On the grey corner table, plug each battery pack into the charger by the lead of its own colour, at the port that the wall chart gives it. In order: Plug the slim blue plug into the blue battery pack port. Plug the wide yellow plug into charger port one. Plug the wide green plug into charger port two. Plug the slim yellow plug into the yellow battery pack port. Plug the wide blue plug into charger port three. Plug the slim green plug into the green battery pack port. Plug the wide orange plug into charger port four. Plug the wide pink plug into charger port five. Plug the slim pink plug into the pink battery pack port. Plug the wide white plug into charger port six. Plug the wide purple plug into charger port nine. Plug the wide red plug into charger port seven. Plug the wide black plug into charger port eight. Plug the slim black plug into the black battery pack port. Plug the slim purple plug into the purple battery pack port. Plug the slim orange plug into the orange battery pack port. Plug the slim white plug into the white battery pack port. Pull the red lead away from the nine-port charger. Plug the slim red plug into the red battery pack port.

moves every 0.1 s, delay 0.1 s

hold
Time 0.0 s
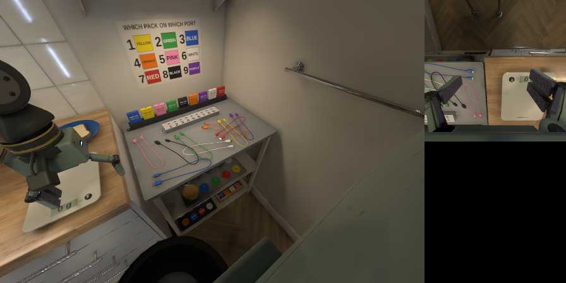C545 R430576291500600500415500447120e421538204 E468545

Re496506502
Re489516506
Re484524510
Re487519509
hold
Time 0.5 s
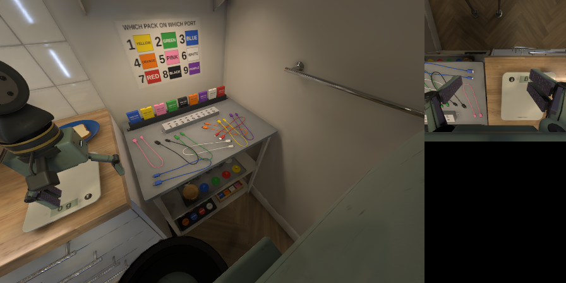C545 R430576291500600500415500447120e417543206 E468545

hold
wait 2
B500499500
B501495500
B503489501
B505484501
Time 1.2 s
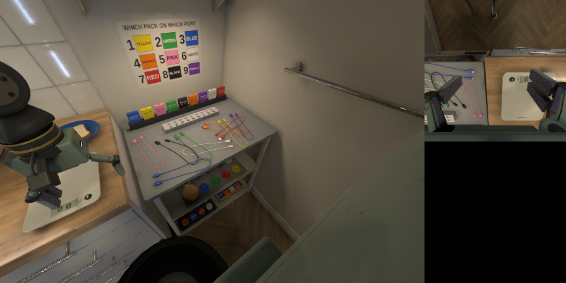C545 R430576291500600500415500447120e416546208 E468545

B507479501
B508474501
B509469502
B509465502
B510462502
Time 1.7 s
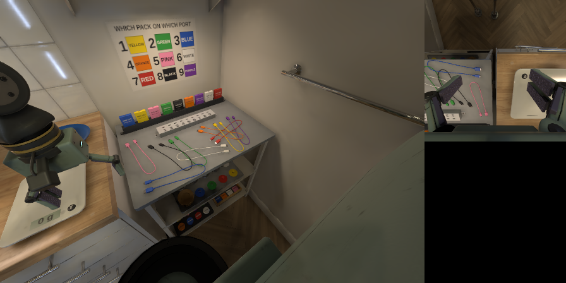C545 R430576291500600500415500447120e416546208 E468545

B512459502
B513458503
B513456503
B513455503
B513454502
